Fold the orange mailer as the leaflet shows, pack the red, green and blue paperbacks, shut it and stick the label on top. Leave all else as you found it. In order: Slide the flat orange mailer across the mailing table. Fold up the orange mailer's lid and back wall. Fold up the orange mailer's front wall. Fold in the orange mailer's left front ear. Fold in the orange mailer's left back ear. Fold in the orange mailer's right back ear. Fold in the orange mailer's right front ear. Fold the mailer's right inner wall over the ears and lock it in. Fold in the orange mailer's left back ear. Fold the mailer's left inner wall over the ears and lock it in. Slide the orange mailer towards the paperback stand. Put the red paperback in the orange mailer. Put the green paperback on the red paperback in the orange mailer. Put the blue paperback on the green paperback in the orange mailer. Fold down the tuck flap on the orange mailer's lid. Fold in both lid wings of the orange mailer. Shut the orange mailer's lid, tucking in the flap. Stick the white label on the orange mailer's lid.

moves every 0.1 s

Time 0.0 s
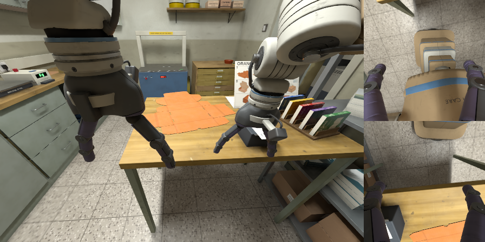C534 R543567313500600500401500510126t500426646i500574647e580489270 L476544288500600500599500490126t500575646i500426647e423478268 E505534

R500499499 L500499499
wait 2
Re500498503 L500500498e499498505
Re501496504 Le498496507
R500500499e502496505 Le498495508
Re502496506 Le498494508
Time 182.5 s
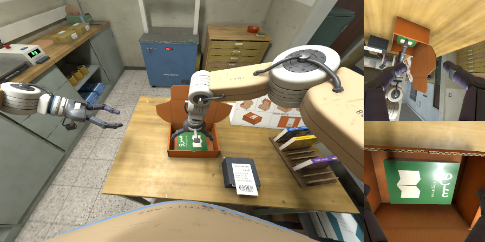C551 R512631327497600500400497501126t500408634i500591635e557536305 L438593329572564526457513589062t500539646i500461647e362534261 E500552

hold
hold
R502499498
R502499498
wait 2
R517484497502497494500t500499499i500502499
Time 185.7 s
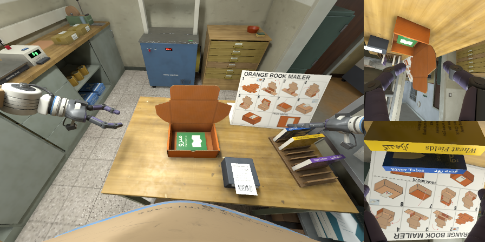C551 R641613336492577563401500487126t500407633i500593634e642539239 L437593330572564526457513589062t500539646i500461647e361534262 E500552

hold
hold
hold
hold
R498498499
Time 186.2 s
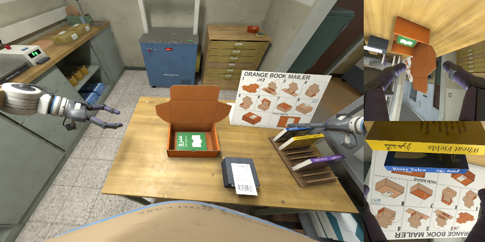C551 R642612336492576564401500487126t500407633i500593634e642539239 L437593329572564526457513589062t500539646i500461647e361534262 E500552

R497498499
R497498499
hold
hold
R499517499
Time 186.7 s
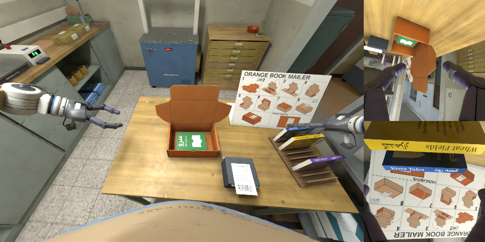C551 R641613336492576564401500487126t500407633i500593634e642539239 L437593330572564526457513589062t500539646i500461647e361534262 E500552

R499534499t500504503i500496503
R499535499t500505503i500493504
R499527499t500503503i500496503
R499514498t500507504i500490505
R499504498t500499499i500499500
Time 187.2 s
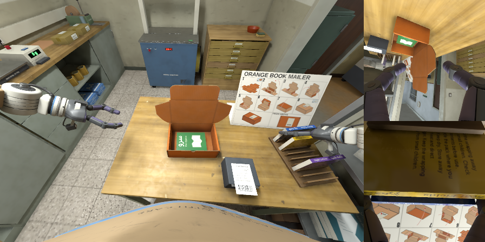C551 R641628336492577564401500487126t500413638i500585639e641541245 L437593329572564526457513589062t500539646i500461647e361534262 E500552

Rt500499499i500502499
Rt500502502i500499502
Rt500502502i500498502
Rt500503503i500495504
Rt500504503i500494504
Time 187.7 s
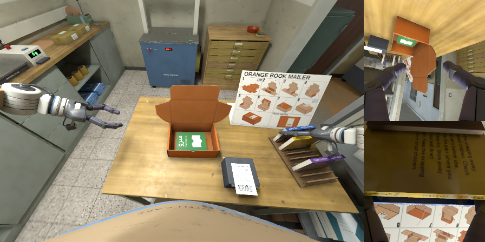C551 R641628336492576564401500487126t500414639i500585640e641541245 L437593329572564526457513589062t500539646i500461647e361534262 E500552

Rt500505503i500499500
Rt500504502i500493503
Rt500512505i500479507
Rt500519507i500465510
Rt500521508i500463510
hold
Rt500520507
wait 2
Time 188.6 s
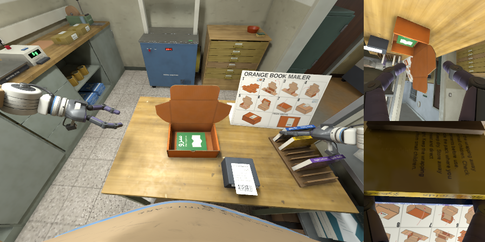C551 R641628336492576564401500487126t500417640i500580642e641541245 L437593329572564526457513589062t500539646i500461647e361534262 E500552

hold
R499479499
R496462499499500500500
R479467498497501499500
R459480498494502499500
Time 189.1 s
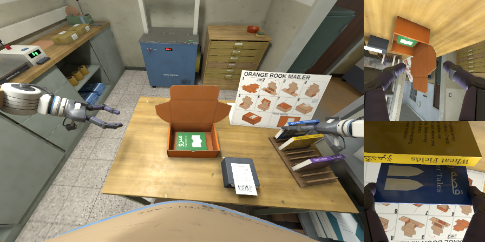C551 R635617336493579562401500489126t500417640i500579642e641539241 L437593329572564526457513589062t500539646i500461647e361534262 E500552

R451486499492502499500
R449487500492502499500
R449489499492502499500
R450489498492502499500
R450488498492502499500
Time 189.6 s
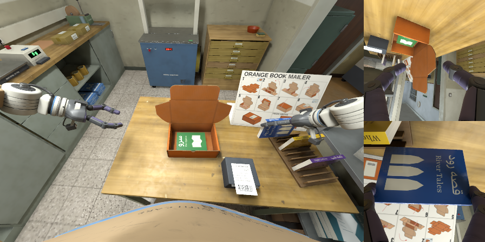C551 R608612335497587550400501493126t500417640i500579642e639536255 L437593329572564526457513589062t500539646i500461647e361534262 E500552

R451489499492502499500
R449489499492502499500
R450489498492502499500e468482550
R449489498492502499500e464480547
R451490498492502499500e459481543
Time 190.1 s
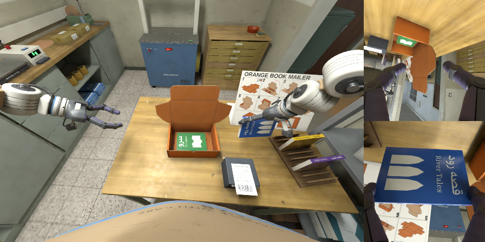C551 R581607335501593537400503497126t500417640i500579642e625527279 L437594329572564526457513589062t500539646i500461647e361534261 E500552

R451490497492502499500e454478539
R451490497492502499500e451474533
R451493496494501500500e450478527
R451496494496501500500e454487522
R451500491497501501500e457497519
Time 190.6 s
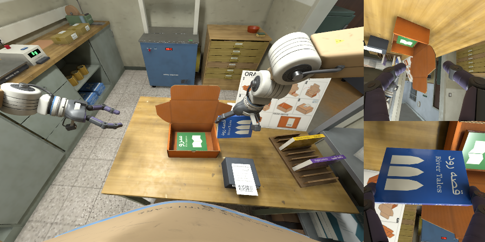C551 R555604333504596526400504500126t500417640i500579642e600516296 L437593329572564526457513589062t500539646i500461647e362534261 E500552

R453503490e459501516
R452504489499501502500e455495512
R452504489e455495509
R454504489500500502500e456503507
R453504489500500502500e457507505
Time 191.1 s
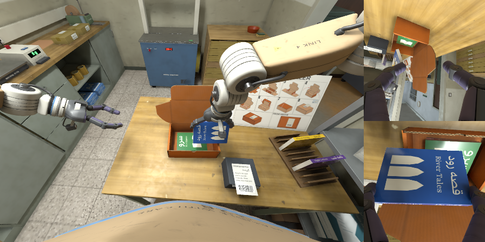C551 R528608328502597525400502501126t500417641i500579642e576515303 L438594329572564526457513589062t500539646i500461647e362534261 E500552

R453504489e456507502
R456503490500500502500e459506499
R473502493
R493499497500500501500
R502498499
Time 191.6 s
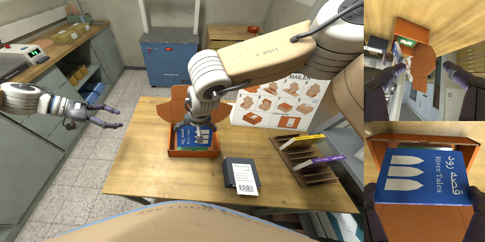C551 R513609325501597524400500501126t500417641i500579642e560517303 L438593329572564526457513589062t500539646i500461647e362534261 E500552

hold
hold
hold
hold
R503498499
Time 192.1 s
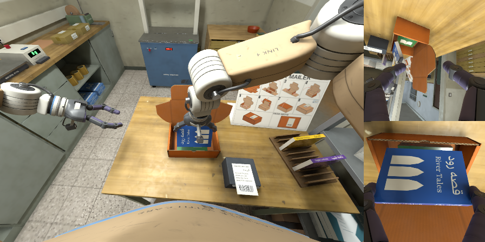C551 R513609325500597524400500501126t500417641i500579642e560517303 L438593329572564526457513589062t500539646i500461647e362534261 E500552

hold
hold
hold
hold
R500510500t500521508i500467509
R499522502
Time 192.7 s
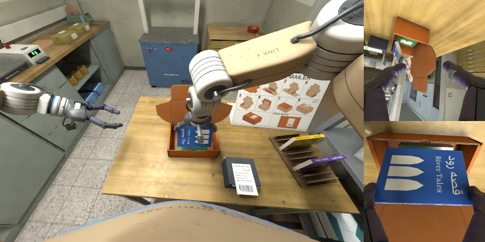C551 R513611326500597524400500501126t500417641i500579642e560519304 L438593329572564526457513589062t500539646i500461647e362534261 E500552

R499526503
R498524504
R499522509
R501518514
R502517518
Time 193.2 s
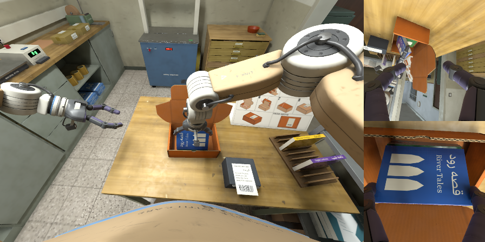C551 R512624331500597524400500502126t500417641i500580642e558528305 L438593329572564526457513589062t500539646i500461647e362534261 E500552

R502520518
R501522517
R501523514
R501524510
R501524507t500516506i500475508
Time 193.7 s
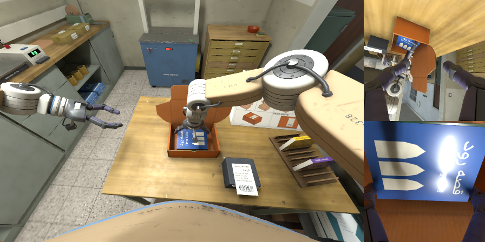C551 R512637340500597524400500501126t500418641i500580643e554539305 L438593329572564526457513589062t500539646i500461647e362534261 E500552

R501515503t500505502i500492503
R501504500t500499499i500501499
Rt500497498i500503498
Rt500496497i500504497
Rt500492494i500509494
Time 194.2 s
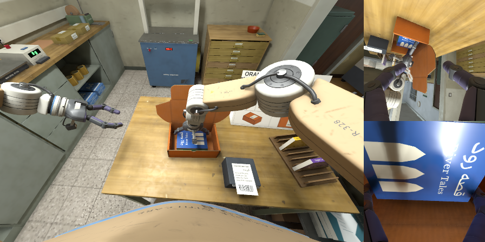C551 R512641341500597524400500501126t500414638i500583640e553542304 L438593329572564526457513589062t500539646i500461647e362534262 E500552

Rt500493495i500510493
Rt500496497i500506496
Rt500499500
hold
R501495498
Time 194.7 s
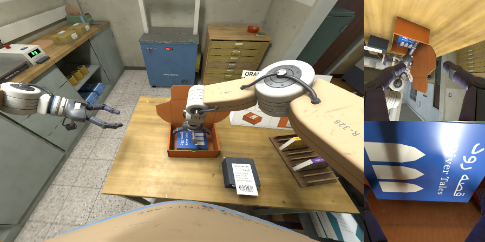C551 R512641341500597524400500501126t500408634i500591635e553542304 L438593329572564526457513589062t500539646i500461647e362534261 E500552

R501477498
R501462499
R502470499
hold
hold
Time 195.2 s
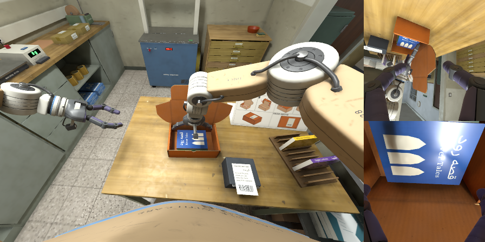C551 R513630341500597525400500501126t500408634i500591635e556534305 L438593329572564526457513589062t500539646i500461647e362534261 E500552

hold
R515482496501494500500t500507505i500495504 L508495505505506500500
R530465493502487500500t500513509i500489508 L515491511511512500500
R536459493503484500500t500513509i500489508 L518489514513514500500
R537459493503484500500t500512507i500489507 L518489514513514499500e512495521
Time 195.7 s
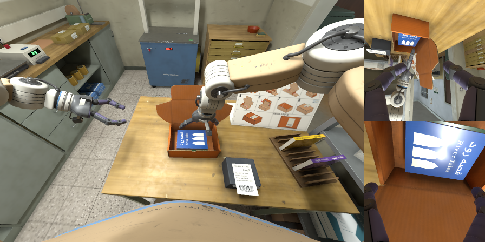C551 R522618339496596527401500486126t500418642i500584641e570525305 L443591333576561523470502595062t500539646i500461647e364533267 E500552

R535460493503484500500t500510504i500489506 L516490514513513499500
R535458493503484500500t500509502i500489504 L516490514513514499500
R534461494503484500500i500489503 L516490513512514499500
R532464496503483500500t500504500i500487501 L517489514513514499500
R526473498505483501500t500503500i500488500 L518489514513513500500
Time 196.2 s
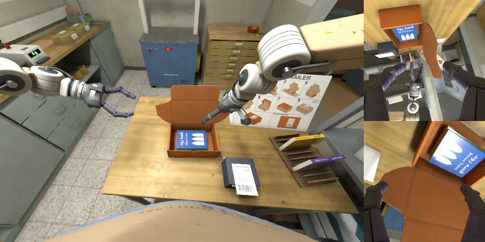C551 R539598337487594531410502457120t500431646i500567647e595511297 L451586341582555515496479598062t500539646i500461647e371532278 E500552

R519480500506483502500t500509500i500489500 L517489514513513500500
R514486502507484503500t500510500i500489500 L516490514513513499500
R512488503508484504500t500509500i500488500 L517490515513514499500
R511490504508484504500t500507500i500489500 L517490514512514499500
R510491504508483503500t500506500i500489500 L517489514513513499500
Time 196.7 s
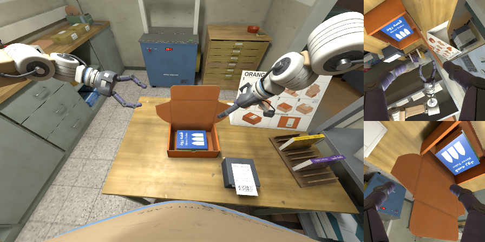C551 R547590338471588537427505432090t500443646i500549647e613513287 L460581349586551505520457588062t500539646i500461647e381530289 E500552

R509492504508483504500t500507500i500490500 L517490514513513500500
R508493505508484504500t500508500i500495500 L515490512512513500500
R508493506509484504500t500509500i500495500 L510493507508508500500
R507493505508484504500t500509500
R507493504508484504500t500504500i500499500e512508489
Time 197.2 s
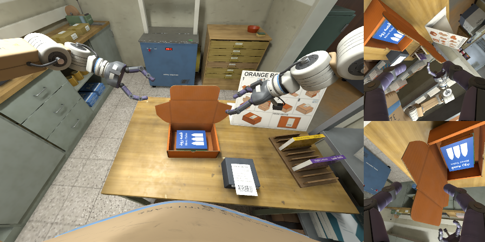C551 R550587342453580538450512414068t500455646i500540647e623519278 L466578355586551499535443575062t500539646i500461647e390528295 E500552

R506494505509484504500t500502500i500490499
R506494506509484504500t500503500i500499500
R507495505508484504500t500508499i500489498 L500499499
R507494505508484504500t500503500i500504500
R506494506508484504500
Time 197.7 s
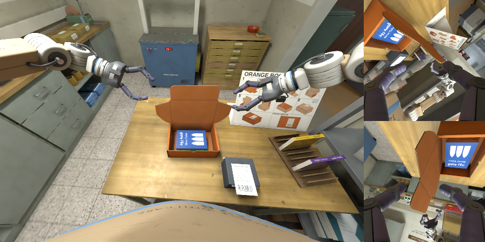C551 R554584345437570533477524406054t500462646i500533646e628523274 L466578355586551499534443575062t500539646i500461647e390528295 E500552

R506494506509484504500
R506494505509484504500
R506494506508484504500
R506493506508484504500
R506494506509484504500
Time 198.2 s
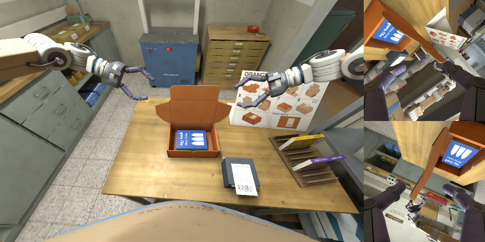C551 R557581349423561522503538407061t500461646i500539646e627525277 L466578355586551499534443575062t500539646i500461647e390528295 E500552

R506494506509484504500
R505494506508484504500
R505494506508484504500
R505494506508484504500
R505494505508485504500
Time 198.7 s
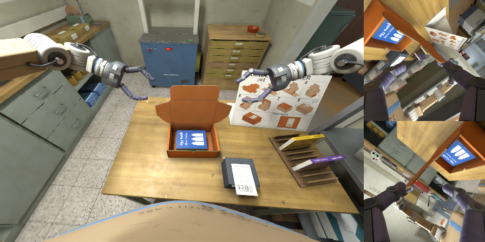C551 R560578352415552506527553420061t500461646i500539646e619526285 L466578355586551499534443575062t500539646i500461647e390528295 E500552

R502496502505491503500
R500497499
R499498497500500500500
hold
hold
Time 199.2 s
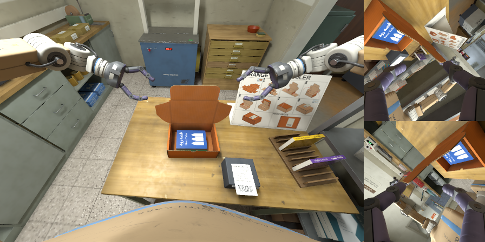C551 R561578353413550501532557424061t500461646i500539646e617527288 L466578355586551499534443575062t500539646i500461647e390528295 E500552

hold
hold
R498499499 L499499498
hold
hold
hold
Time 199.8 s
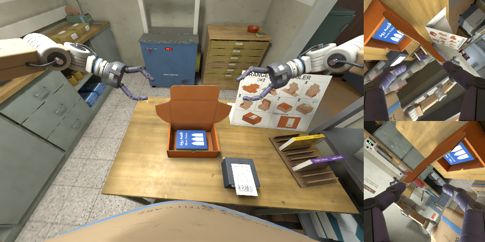C551 R561578353413550501532557424061t500461646i500539646e616527288 L466578355586551499534443575062t500539646i500461647e390528295 E500552

R500498499499501500500 L500499502499500500500
R497500500498502500500 L503500504498500500500
R482506500 L518506502
R466512499 L533512498
R459515497 L540515496
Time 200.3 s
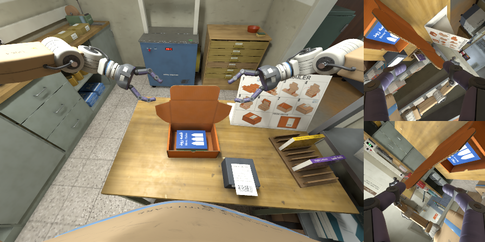C551 R551582354413550501531555423061t500461646i500539646e615529289 L476582356586551498534445576062t500539646i500461647e395530298 E500552

R457515497 L542516495
R458514497 L541515496
R460514497501500500500 L538513496501500499500
R476508495507498499500 L522508495507503500500
R493501494514495499500 L505502493514505501500
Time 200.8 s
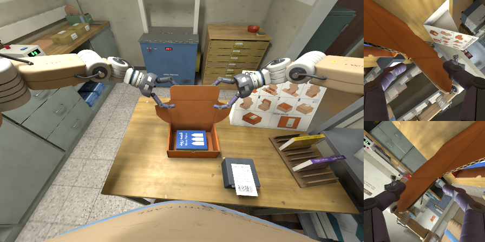C551 R533589353414550503533560427061t500461646i500539646e610534293 L493589354586551498537440571062t500539646i500461647e405536303 E500552

R501498493517494499500 L498498492517506501500
R502498493518494498500 L497498493518507501500
R502499493518493498500 L497499494517507501500
R502499494517493499500 L497499494517507500500
R501499494517493499500e503494497 L497500494517507500500
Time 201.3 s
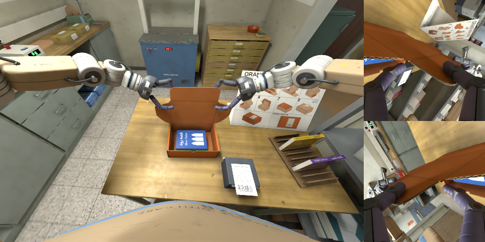C551 R534589350414551509542579455062t500461646i500539646e614532290 L492589351586551504545421543062t500539646i500461647e400533301 E500552

R501499494517493498500 L497499493517507501500e497493498
R501499493517493498500 L498498493518507501500
R501498493517493499500 L498498493517507501500
R502499493517493499500 L497500493517507501500
R501500493518493498500e507506495 L497500494517507501500
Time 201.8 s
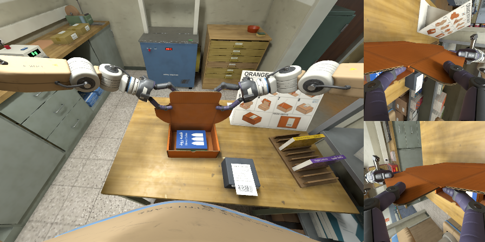C551 R535589348415550514549587489062t500460646i500539646e617529288 L491589348586551509550414509062t500540646i500462647e397530300 E500552

R501501493517494497500e506504495 L498501493517506502500
R501502492517495497500e505500495 L498502492518505502500
R501503492518495496500e508504493 L497503492518505503500t500499499
R501504492518495496500e508506494 L498504492518505504500i500498500e494504497
R501507492517495496500t500502499i500503500e505505495 L498507493518505504500t500498499i500497500e494507498
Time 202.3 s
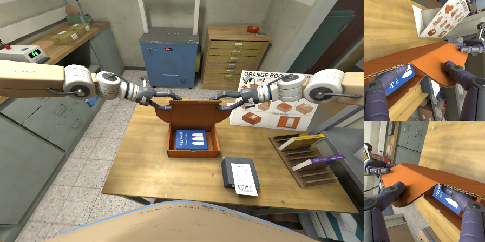C551 R536591344416550522554582521061t500459646i500536646e622531284 L491591345585550518553419477060t500541646i500464646e394529298 E500552

R500509492517496495500e504504496 L497510493518505504500t500498500i500496500
R500515492518497494500t500503499i500505501e507511494 L497515492518504505500t500497500i500494500
R501521492517498494500e505516495 L498521492516502505500t500496500e495516499
R501527495507501497500t500504500 L499527496508499502500t500495500i500495500
R500530499497504501500t500505500i500494499 L498530499498496499500t500497500i500501500
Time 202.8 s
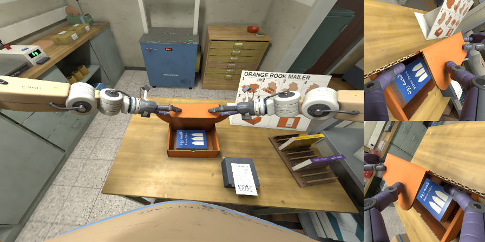C551 R536602342419550531559570540066t500458646i500541647e625536281 L490602343582550527557430457066t500542646i500459646e392535298 E500552

R499528503491506504500t500507500i500489499 L499529502490493497500t500493499i500510499
R499521503488508505500 L499522503487492496500i500511499
R500512501491506503500t500502500i500503500 L499512502491495497500i500509499
L500503500t500500501i500495501
R499499499 L500500498
